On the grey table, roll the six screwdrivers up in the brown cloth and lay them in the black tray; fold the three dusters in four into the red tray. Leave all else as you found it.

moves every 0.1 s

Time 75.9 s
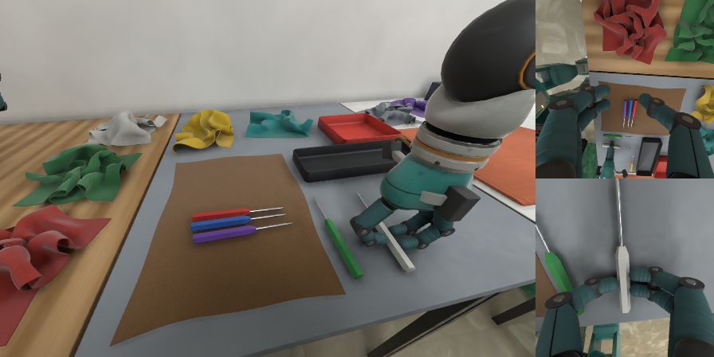C538 R548560293500600500599500510012t500484629i512513630m488513630e620485279 L449507284500600500480500598039t500529645i512472646m488472646e386442243 E488538

R500498500
R500494500
R500491500i500497499m500497499
R500491500
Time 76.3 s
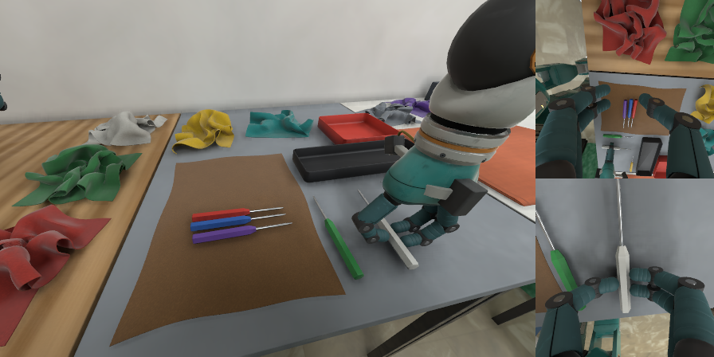C538 R548558293500600500599500510012t500484629i512513630m488513630e620483279 L449507284500600500480500598039t500529645i512472646m488472646e386442243 E488538

R500491500
R500492500
R500492500
R500492500
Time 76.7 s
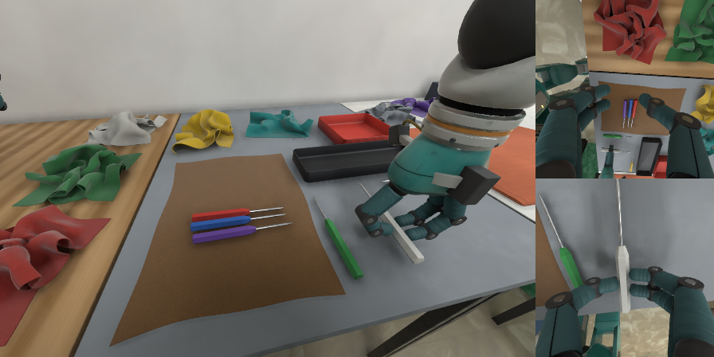C538 R548554293500600500599500510011t500484629i512513630m488513630e620481280 L449507284500600500480500598039t500529645i512472646m488472646e386442243 E488538

R500495500
hold
hold
R496495501500504500500
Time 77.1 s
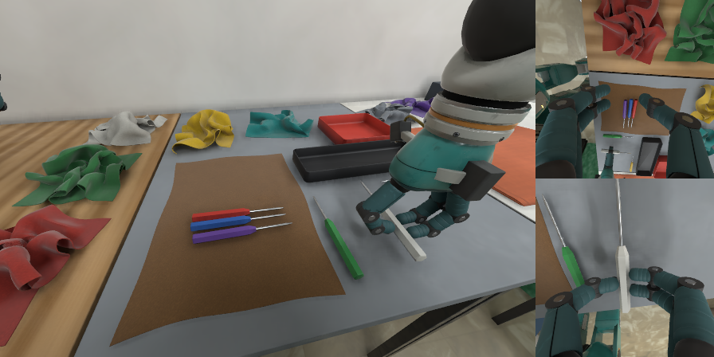C538 R548553293500600500600500510011t500484629i512513630m488513630e621481280 L449507284500600500480500598039t500529645i512472646m488472646e386442243 E488538

R490491502500508500500
R483490502500512500500
R479491502500516499500
R477492503500518499500
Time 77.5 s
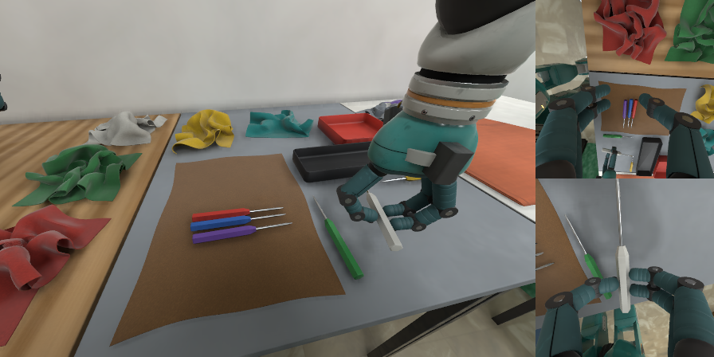C538 R540549294500600500599500489011t500484629i512513630m488513630e615482284 L449507284500600500480500598039t500529645i512472646m488472646e386442243 E488538

R477495503500518500500
R477497502500517500500
R476499502500517500500e478507512
R475500502500517500500
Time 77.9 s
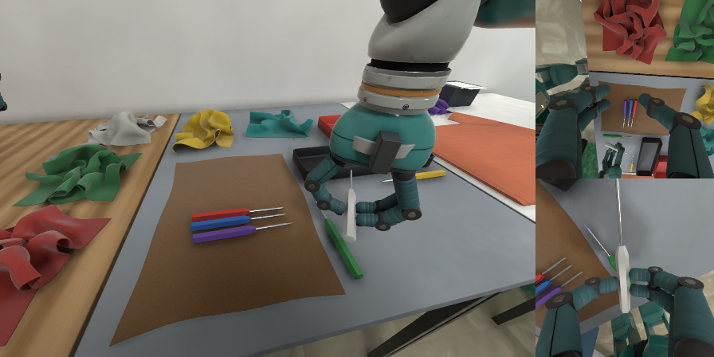C538 R531547294500600500594500467011t500484629i512513630m488513630e606486289 L449507284500600500480500598039t500529645i512472646m488472646e386442243 E488538

R476500503500517500500
R476500502500517500500
R476500502501517500500
R476500502501518500500
